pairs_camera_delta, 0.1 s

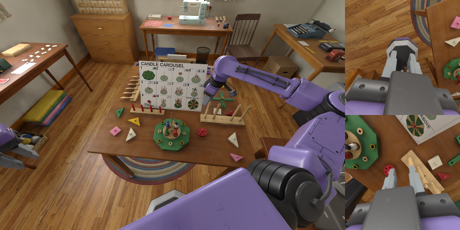R 182 -78 660, -12 54 83, 62 -62 49, 30. L -440 133 371, 0 62 79, 61 -63 49, 27. Base. Camera 1424, 0 -61 -79

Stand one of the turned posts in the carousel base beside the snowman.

R: position x=+23 y=-10 z=+5 rotation rx=-4.0 ry=+9.4 rz=+4.8 | L: position x=+0 y=+0 z=+0 rotation rx=-0.1 ry=-0.1 rz=+0.0 | base forward=+0 left=+0 turn_left=+0.0
